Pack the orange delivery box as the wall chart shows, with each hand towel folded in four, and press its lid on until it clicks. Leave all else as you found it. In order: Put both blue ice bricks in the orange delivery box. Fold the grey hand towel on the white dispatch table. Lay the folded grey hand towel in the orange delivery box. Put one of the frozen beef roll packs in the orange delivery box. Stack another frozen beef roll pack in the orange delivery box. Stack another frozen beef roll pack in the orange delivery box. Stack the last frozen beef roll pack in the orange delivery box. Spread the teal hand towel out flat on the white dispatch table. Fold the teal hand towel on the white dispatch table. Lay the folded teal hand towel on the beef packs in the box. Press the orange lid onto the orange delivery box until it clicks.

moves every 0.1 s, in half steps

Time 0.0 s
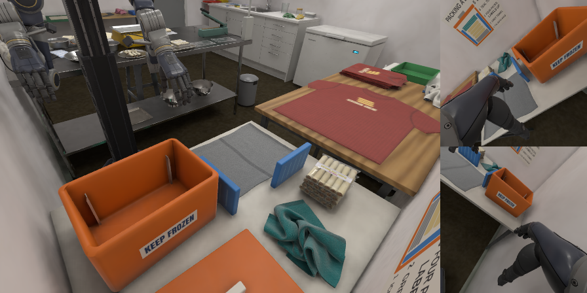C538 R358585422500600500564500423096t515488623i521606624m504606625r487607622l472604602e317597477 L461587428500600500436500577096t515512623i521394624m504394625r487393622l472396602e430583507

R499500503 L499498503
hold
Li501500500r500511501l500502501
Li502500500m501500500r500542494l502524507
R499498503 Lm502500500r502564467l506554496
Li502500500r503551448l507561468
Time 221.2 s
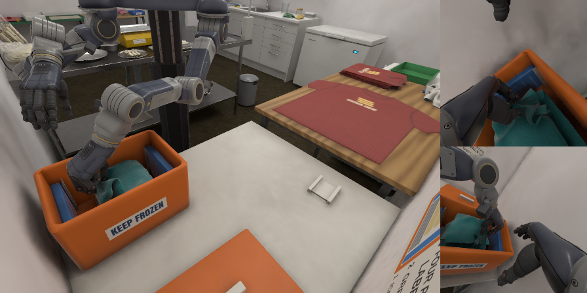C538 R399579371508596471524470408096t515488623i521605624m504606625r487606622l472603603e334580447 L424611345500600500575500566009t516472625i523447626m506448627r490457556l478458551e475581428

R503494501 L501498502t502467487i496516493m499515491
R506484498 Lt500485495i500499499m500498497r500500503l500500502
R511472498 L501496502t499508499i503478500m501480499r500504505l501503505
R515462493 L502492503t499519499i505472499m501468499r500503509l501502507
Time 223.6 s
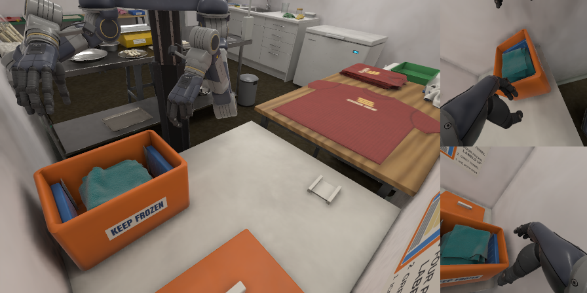C538 R405566368508596471524470407096t515488623i521605624m504606625r487606622l473601604e337570437 L475593401503600505550494586034t515478624i524429625m506429625r490459566l479461559e510606451

L559562569504488499500e514550603
L558566567503488498500e485550612
L558568567503488498500
L559566564503488498500
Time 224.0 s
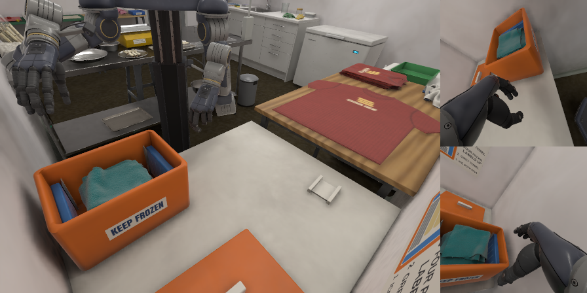C538 R405566368508596471524470407096t515488623i521605624m504606625r487606622l473601604e337570437 L488608416503600507542492590035t515479625i524428625m506428625r490459566l479461559e508617476

L555562559503488498500
L545552552502490499500
L537540543502492499500
L526528529
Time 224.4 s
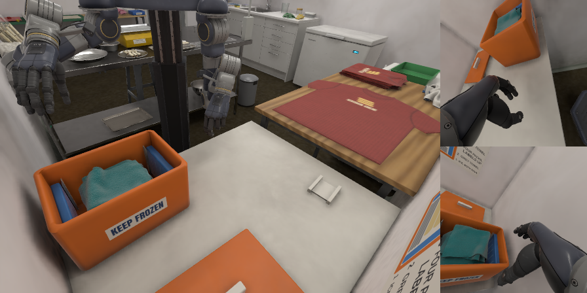C538 R405566368508596471524470408096t515488623i521605624m504606625r487606622l473601604e337570437 L498619427503600509535491593035t515479625i524428625m506428625r490459566l479461559e492620496

L514516517502498499500
L505506508
hold
L501500502
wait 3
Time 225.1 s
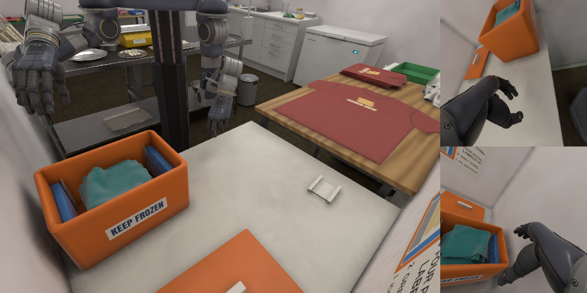C538 R405566368508596471524470407096t515488623i521605624m504606625r487606622l473601604e337570437 L500622429503600509534490594035t515479625i524428625m506428625r490459566l479461559e489620499

B502501507
B505504518
B509507531
B513510542
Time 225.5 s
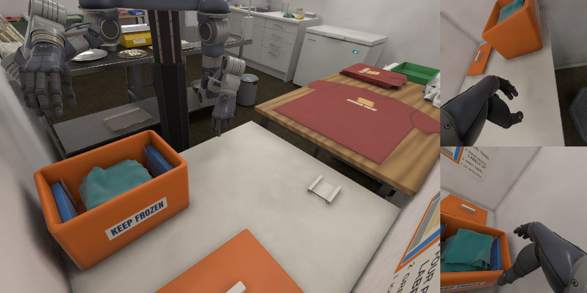C538 R413566364509595472528470409096t515488623i521605624m504606625r487606622l473601604e343570430 L505621431503600509529490595035t515479625i524428625m506428625r490459566l479461559e491620499

B516513553
B519515562
B520516568
B521517572
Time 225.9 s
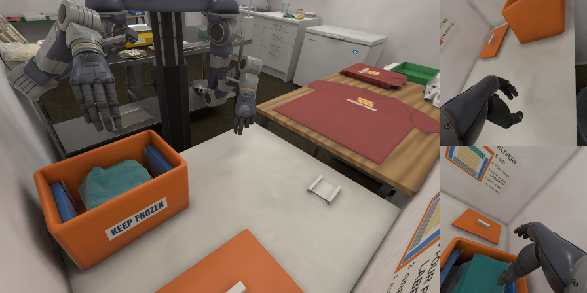C538 R448566354514596474545471416096t515488623i521605624m504606625r487606622l473601604e366570406 L526622436501600510511490599035t515479625i524428625m506428625r490459566l479461559e499620501

B521518575
B522518575
B521517572
B520516567
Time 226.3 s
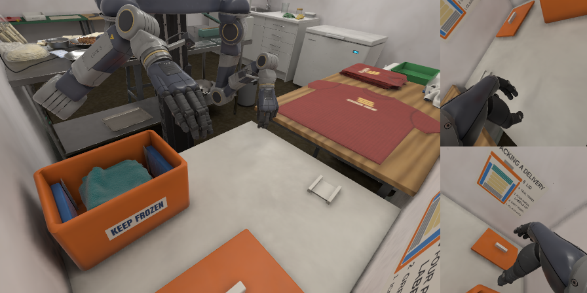C538 R491566351519596478563471428096t515488623i521605624m504606625r487606622l473601604e400570383 L549622449498600510488490599035t515479625i524428625m506428625r490459566l479461559e508620506

B517515561
B515512552
B512510542
B509507531
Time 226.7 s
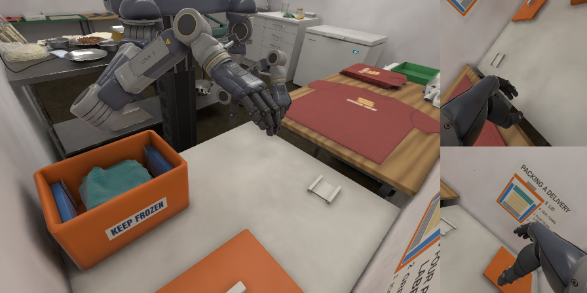C538 R523566356523596481574471439096t515488623i521605624m504606625r487606622l473601604e427570372 L563622462497600509472490596035t515479625i524428625m506428625r490459566l479461559e513620511

B506504518
hold
hold
hold
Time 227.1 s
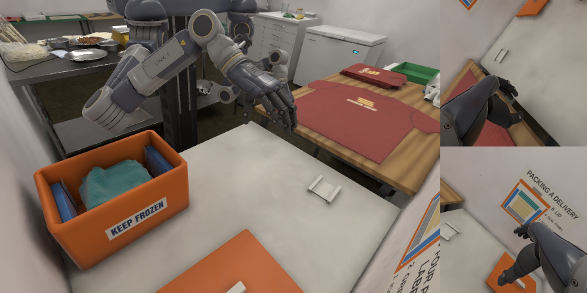C538 R528566357523596482576470442096t515488623i521605624m504606625r487606622l473601604e433570370 L566622464496600509469490595035t515479625i524428625m506428625r490459566l479461559e514620512

hold
hold
hold
hold
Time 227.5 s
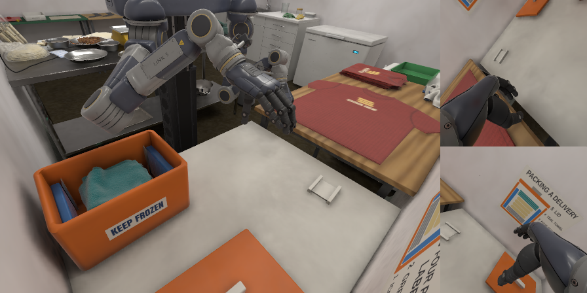C538 R528566357523596482576470442096t515488623i521605624m504606625r487606622l473601604e433570370 L566622464497600509469490595035t515479625i524428625m506428625r490459566l479461559e515620512

R493494490t500505501i500497501m500498500r500498500l499498501
R489490476501502502500t500515501i500486501m500490500r500490500l499490504
R485486455502504503500t500516501i500485501m500488500r500488500l500488505
R481486438503506505500t500513500i500488500m500488500r500488500l500488503
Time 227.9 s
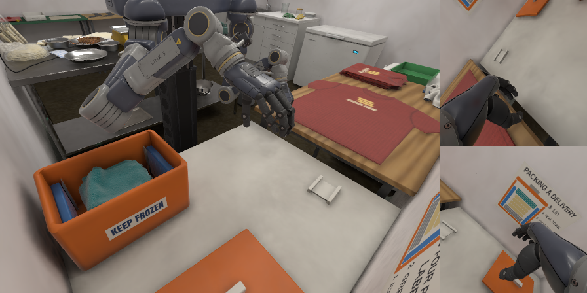C538 R526565351522596483575472440080t515500624i521593626m504597625r487598622l473590609e432569370 L566621464497600509469490595035t515479625i524428625m506428625r490459566l479461559e515620512

R477496424506508506500t500512500i500489500m500488500r500488500l500489500
R476510420506508506500t500513500i500488500m500488500r500488500e487490499
R477534424504508507500t500507500i500489500m500488500r500488500
R479556430504508507500t500504500i500495500m500490500r500495500
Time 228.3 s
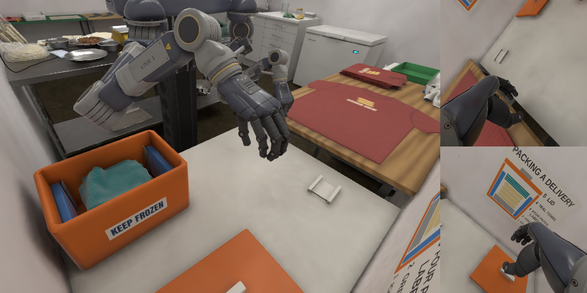C538 R521568334516598486573479435052t515514624i521579626m504583625r487583622l473578609e430567370 L566622464497600509469490595035t515479625i524428625m506428625r490459566l479461559e515620512

R482574435504508507500t500503500i500497500m500495500r500495500
R482584440504508507500t500502500i500498500m499500500r500496500
R483586442506508506500t500510499i500493499m500499500
R482586440506510506500t500502500i500498500m500499500e503520508
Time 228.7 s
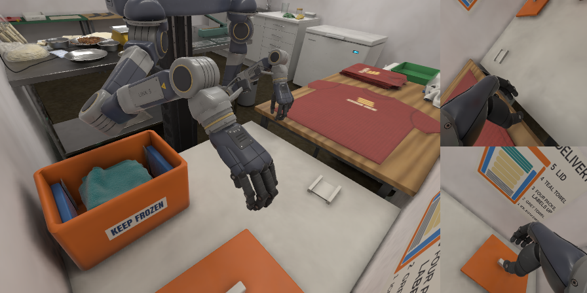C538 R517586320510599490570485430044t515518624i521575625m504578625r487577622l473579609e430574372 L566622464497600509469490595035t515479625i524428625m506428625r490459566l479461559e515620512

R482586443506510506500t500499500i500501500m500498500
R482586443504508507500
R483586442504508507500t500498500
R482584440506508506500
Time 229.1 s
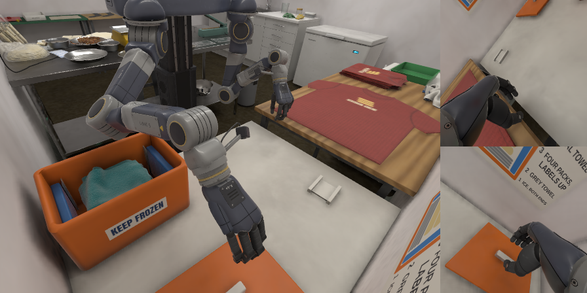C538 R513605306505600494565493425044t515517624i521576625m504576625r487577622l473579609e433577373 L566621464497600509469490595035t515479625i524428625m506428625r490459566l479461559e514620512

R485582443505508504500
R484576446505508504500e533496495
R485564455503506505500
R490548466502506503500
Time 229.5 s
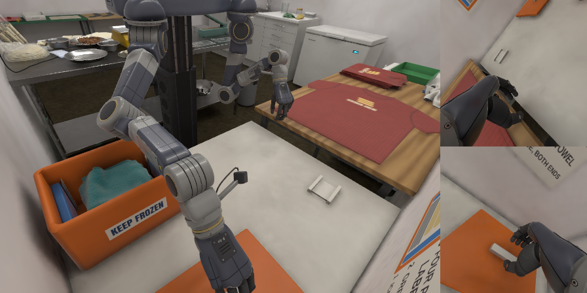C538 R509623294501600499561499421044t515518624i521576625m504576625r487577622l473579609e440577373 L566622464497600509469490595035t515479625i524428625m506428625r490459566l479461559e514620512

R494530480
R498514489500502500500
hold
R499498503
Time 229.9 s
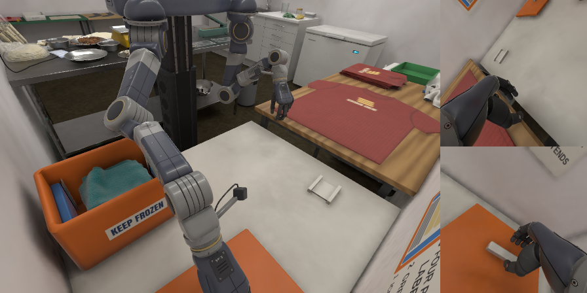C538 R509628291500600500560500420044t515518624i521576625m504576625r487577622l473579609e443577372 L566622464497600509469490595035t515479625i524428625m506428625r490459566l479461559e514620512

hold
R499498503
R501500502t500504500i500496500m500496500r500496500l500495500
R501510502i500498500m500499500r500495500
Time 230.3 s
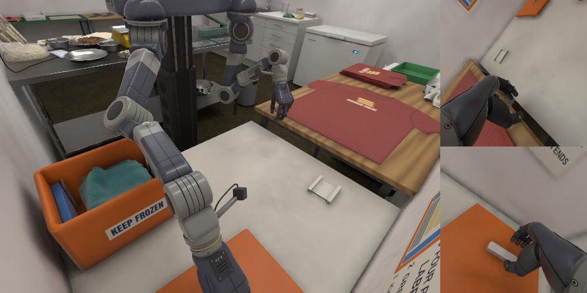C538 R508628291500600500560500420042t515518624i521575625m504576625r487576622l473578609e443577372 L566621464497600509469490595035t515479625i524428625m506428625r490459566l479461559e514620512

R499522503t501514498i499493499m500497499
R499538503t500501500i500499500m500499500
R499544503t501509498i500494499m500496499
R501536502t499496501i500501500m500498500
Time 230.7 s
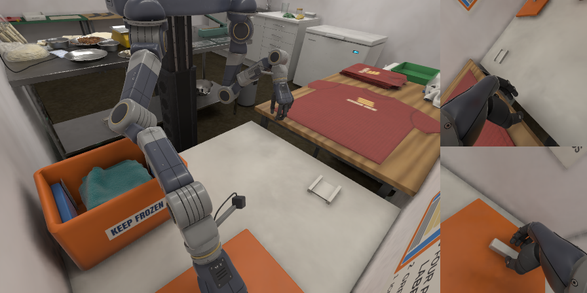C538 R508636291500600500560500420031t515526623i521570625m504573625r487572622l473574609e446579373 L566622464497600509469490595035t515479625i524428625m506428625r490459566l479461559e514620512

R499522503t500503500i500498500m500499500
R499510503t499495502i500502501m500500501
Rt500496501
Rt500496500
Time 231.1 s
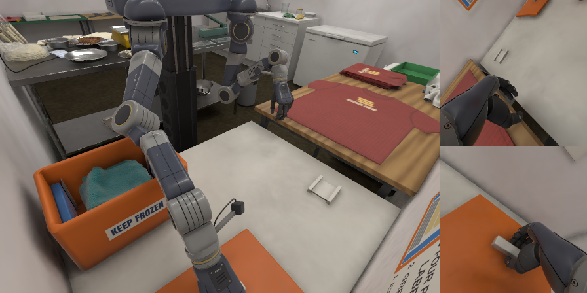C538 R508639291500600500560500420032t515524625i521570626m504572625r487572622l473574609e447580374 L566621464497600509469490595035t515479625i524428625m506428625r490459566l479461559e514620512

Rt500505500i500495500m500496500r500496500l500496500
Ri500494500m500495500r500495500l500495500
Rt500505500i500494500m500495500r500495500l500495500
Rt500505500i500494500m500495500r500495500l500495500
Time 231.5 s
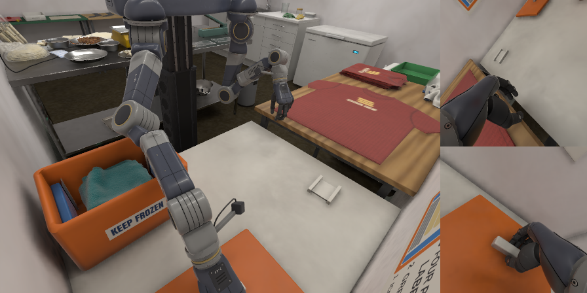C538 R508639291500600500560500420024t515527625i521565626m504567625r487567622l473569609e447580374 L566622464497600509469490595035t515479625i524428625m506428625r490459566l479461559e514620512

Rt500500499i500494500m500495500r500495500l500495500
Ri500494500m500495500r500495500l500495500
Rt500499500i500499500m500495500r500495500l500495500
Ri500500499m500494500r500495500l500495500
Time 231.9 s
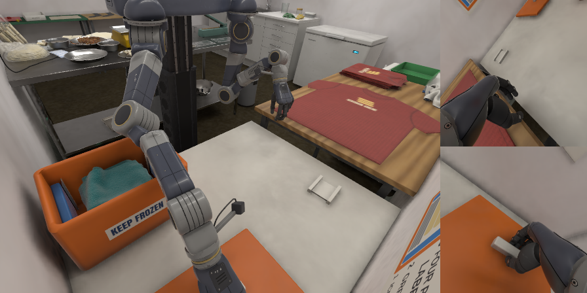C538 R509639290500600500560500420020t515526624i521561626m504561626r487561622l472563609e447580374 L566622464497600509469490595035t515479625i524428625m506428625r490459566l479461559e514620512

Rm500497500r500495500l500495500
Rt501512497i500491498m500498499r500498499l500494500
Rt502524492i499485496m500496497r500497499
Rt503532488i499483494m500493496r501496498
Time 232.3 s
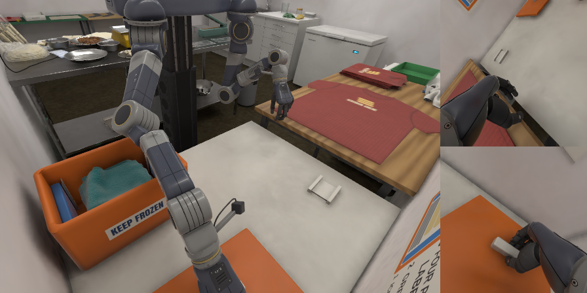C538 R509639291500600500560500420017t515527624i521559626m504559625r487559622l472558609e447580374 L566622464497600509469490595035t515479625i524428625m506428625r490459566l479461559e514620512

hold
Rt503531488i499482493m501492497
Rl501498499
Rr500497499
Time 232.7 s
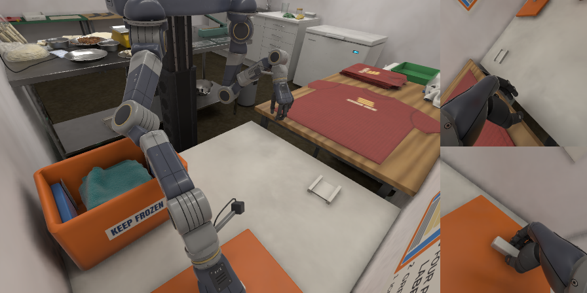C538 R508639291500600500560500420016t516528624i522559626m504559625r488559621l472557609e447580374 L566622464497600509469490595035t515479625i524428625m506428625r490459566l479461559e514620512

hold
R499496503
R499488503
R498478504
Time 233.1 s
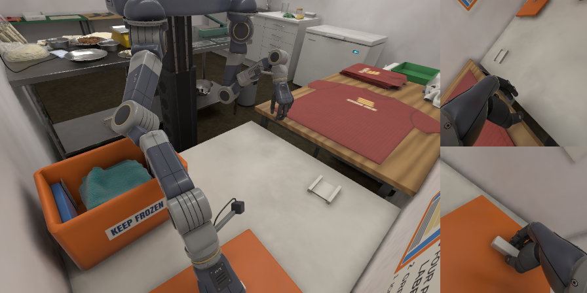C538 R508639291500600500560500420016t516528624i522559626m504559625r487558621l473557609e446580374 L566622464497600509469490595035t515479625i524428625m506428625r490459566l479461559e514620512

R490456511
R481438519e459492496
R468422528500498500500t500530488i498481492e444490498
R459412536e437492503
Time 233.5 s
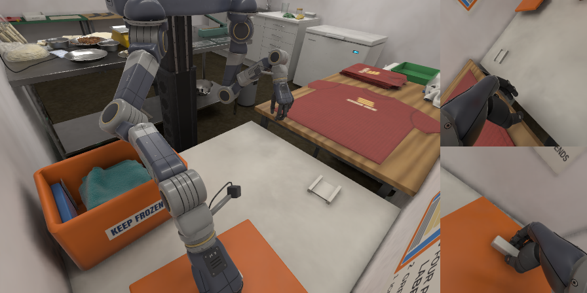C538 R505627294500600500560500420016t517528624i522559626m504559625r487558621l473557609e437579374 L566621464497600509469490595035t515479625i524428625m506428625r490459566l479461559e514620512

R450410544500498500500e435496507
R446410549501496502500e437494510
R443410549e442488509
R445410548502496499500e446484509
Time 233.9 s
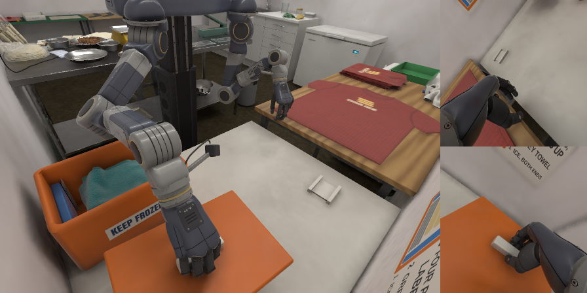C538 R493608303500600499562500421016t516528624i522559626m504559625r487558621l473557609e423578376 L566622464497600509469490595035t515479625i524428625m506428625r490459566l479461559e515620512

R446410549e449480509
R445412550500496500500
R442416550
R441424553
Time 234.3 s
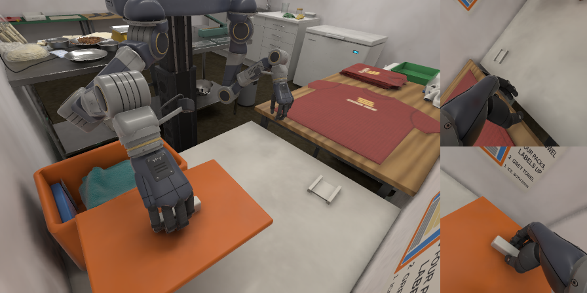C538 R481590314500600499563499423016t516528624i522559626m504559625r487558621l473557609e411575379 L566621464497600509469490595035t515479625i524428625m506428625r490459566l479461559e515620512

R434440557503496501500
R428458561e448500534
R422480567500496500500t499530489i498480492m500493497l501500500e443514549
R418496572500496500500e444524560
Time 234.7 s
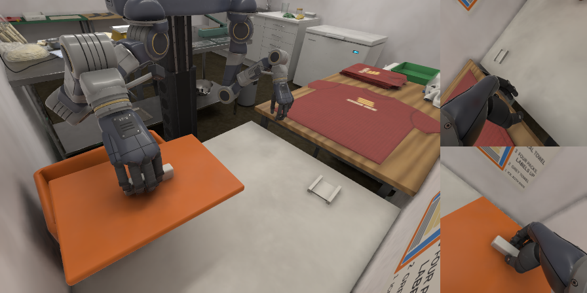C538 R465581327500600499565499424016t516528624i521559626m504559625r487558621l473557609e400576387 L566621464497600509469490595035t515479625i524428625m506428625r490459566l479461559e514620512

R417504573
R415506572502496499500
R417510571
R422512567501496502500e471532576
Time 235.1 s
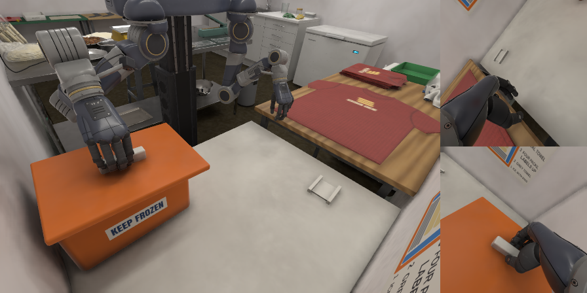C538 R447584342501600499567499426016t515528624i520559626m504559625r487558621l473557609e391584403 L566621464497600509469490595035t515479625i524428625m506428625r490459566l479461559e515620512

R433510558e479526566
R447508547e487522554
R467506531502498499500e493514533
R483504518
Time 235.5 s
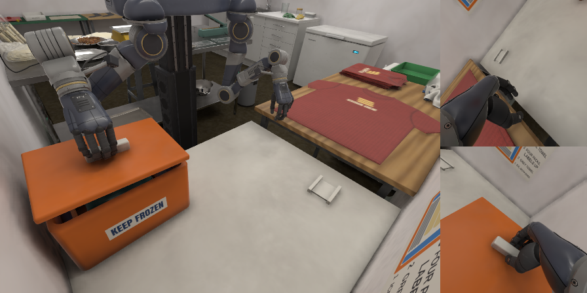C538 R435586352500600500568499427016t515528624i520559626m504559625r487558621l473557609e388589416 L566621464497600509469490595035t515479625i524428625m506428625r490459566l479461559e515620512

R494506509l499500500
R498510504e514518503
R499510503e521522499
R499506503e515516497
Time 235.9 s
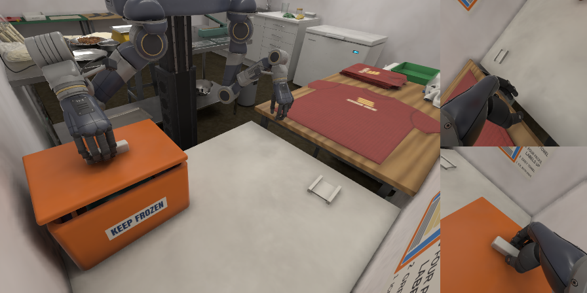C538 R434589353501600500568500427016t515528624i520559626m504559626r487558622l472558609e390593417 L566621464497600509469490595035t515479625i524428625m506428625r490459566l479461559e515620512

hold
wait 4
R502496503
hold
R501496504
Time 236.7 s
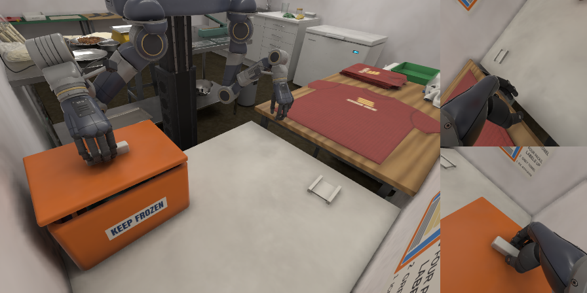C538 R434589353500600500568500427016t515528624i520559626m504559626r487558622l472558609e391594417 L566622464497600509469490595035t515479625i524428625m506428625r490459566l479461559e515620512

hold
R501496504
hold
R501500504499500498500
R501504504499498496500
R501508504498498494500t499530488i499480491l501499500
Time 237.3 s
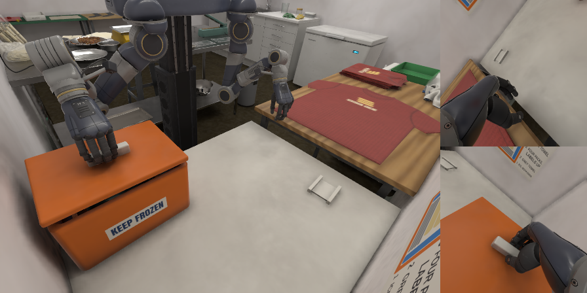C538 R434590353503600500569498428016t515528624i520559626m504559626r487558622l472558609e391595418 L566622464497600509469490595035t515479625i524428625m506428625r490459566l479461559e515620512

R499510503499498496500e519522504
R499512503e524524501
R502512503i503479491l500499500e520520501
R501510504
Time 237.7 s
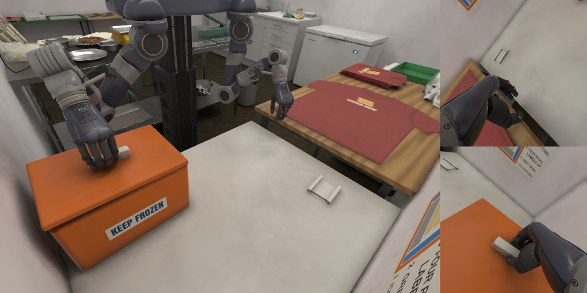C538 R435594353504600500569497428016t514527624i523558626m504559625r487558621l473557609e396599418 L566622464497600509469490595035t515479625i524428625m506428625r490459566l479461559e515620512

R499506503
Ri494482492m500494497r500498500
hold
hold
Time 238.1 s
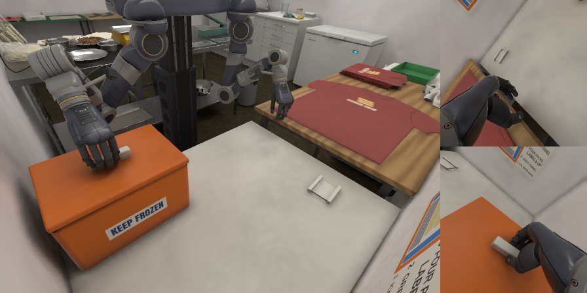C538 R435594353504600500569497428016t515528624i520559626m504559625r487559622l471558609e396600419 L566622464497600509469490595035t515479625i524428625m506428625r490459566l479461559e515620512

Ri498480492r501496499l501498499
R498500501499500498500
R498504501
R497508502t501530489i502479491m501494498l502499500e516514502
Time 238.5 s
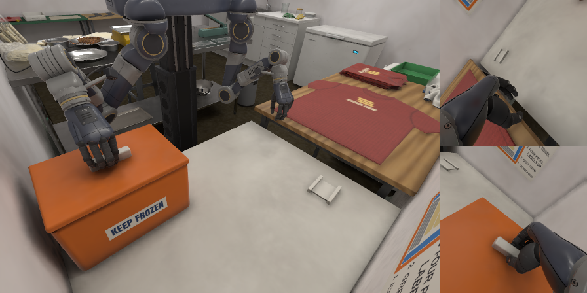C538 R435594353505600499569496428016t513528624i517559626m504559625r488558622l471557609e397600419 L566622464497600509469490595035t515479625i524428625m506428625r490459566l479461559e515620512

R497514502e523520502
R498522501e526522507
R497530499e527524511
R496536501t506530489i504482493m500492496r500495498e528526513
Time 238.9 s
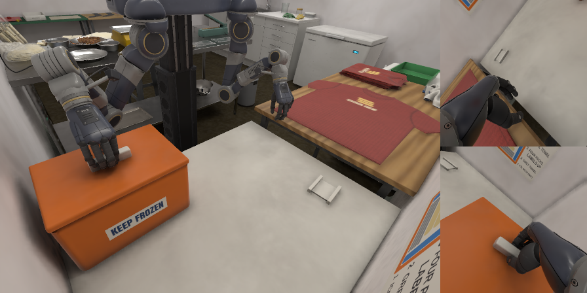C538 R435595354505600498569495428016t512528624i516559625m504559625r488558622l472558609e401603419 L566622465497600509469491595035t515479625i524428625m506428625r490459566l479461559e514620512

R496540501e529526515
R494542499e529526515
R497542499
hold
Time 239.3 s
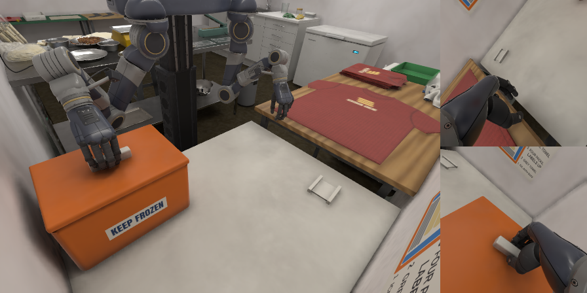C538 R435595354504600497569495428016t513528623i520559626m503559625r487558622l473558610e403605418 L566622465496600509469491595035t515479625i524428625m506428625r490459566l479461559e514620512

hold
R497534499
R497526499
R497516499
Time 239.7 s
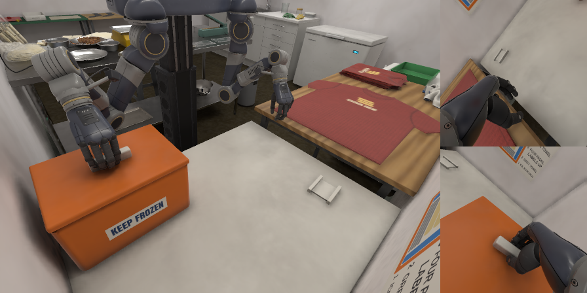C538 R435595353504600498570496428016t513528623i520559626m503559625r487558622l473558610e403604417 L566622464496600509469490595035t515479625i524428625m506428625r490459566l479461559e515620512

R498506501
R498498501
R498492501
hold
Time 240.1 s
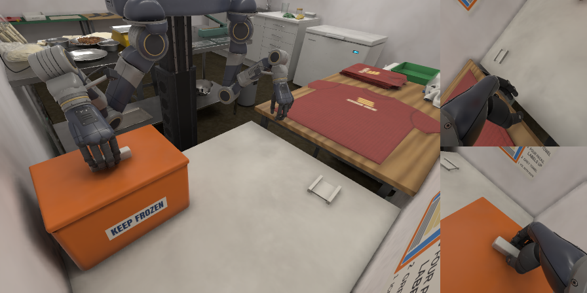C538 R435595353504600500570497428016t514528624i520559626m503559625r487558622l473558609e402604416 L566622464497600509469490595035t515479625i524428625m506428625r490459566l479461559e515620512

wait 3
R498492504
hold
hold
R499496503t502516496i500490497m501496499r500498499
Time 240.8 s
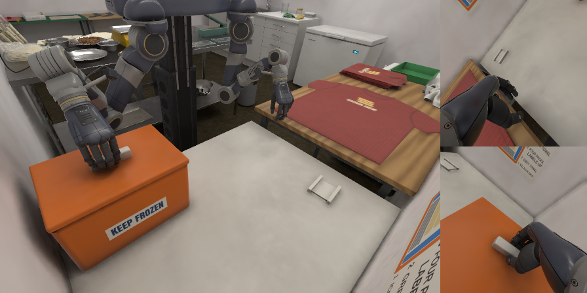C538 R435595353505600500570497428016t514528624i520559626m503559625r487558622l473558609e402604417 L566621464497600509469490595035t515479625i524428625m506428625r490459566l479461559e515620512

R499498503t499500500i500499500m500499500r500499500l499500500
Rt500499500i500502500m500502500r500502500l500502500
Rt500498500i500503500m499503500r500503500l500503500
R499494503t500497499i500504499m500504499r500504500l500504500
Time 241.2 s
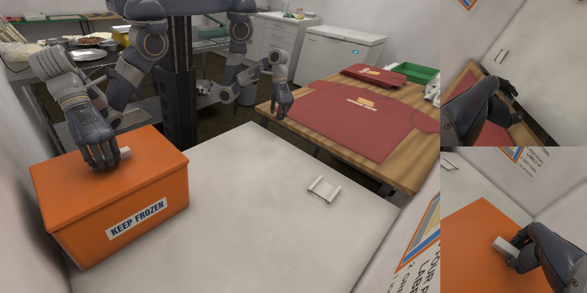C538 R435595353505600499569496428021t514525624i520562626m503561625r487560622l473559610e402604417 L566621464497600509469490595035t515479625i524428625m506428625r490459566l479461559e515620512

R499488503t500493500i500510500m500509500r500511500l501507500
R501478504t501489500i500515499m500512500r500516499l500514500
R502464506t501493500m500512500
R503450515497500499500t501497500l499510500
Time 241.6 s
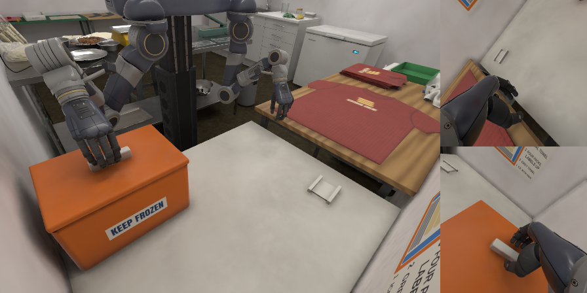C538 R435590353504600499569496428043t515516624i520575625m503573625r487575622l473572610e400601414 L566622464497600509469490595035t515479625i524428625m506428625r490459566l479461559e515620512

R503438527495500496500i501502500m501504500l499507500
R507432541492500495500r501501500e476472485
R508430549492500495500e473470489
R508440552492500495500
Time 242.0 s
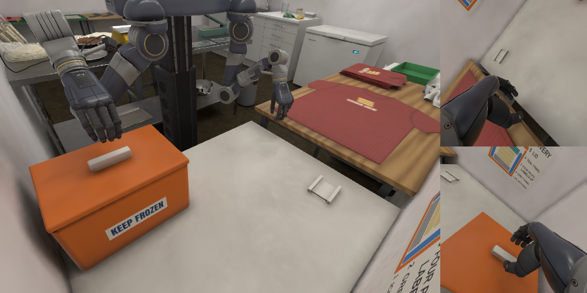C538 R436575361507600494569491428046t515516624i521577625m504577625r488577621l473579610e395595410 L566621464497600509469490595035t515479625i524428625m506428625r490459566l479461559e515620512

R508452549492500495500
R506468539495500496500
R505480526498500497500
R502490513
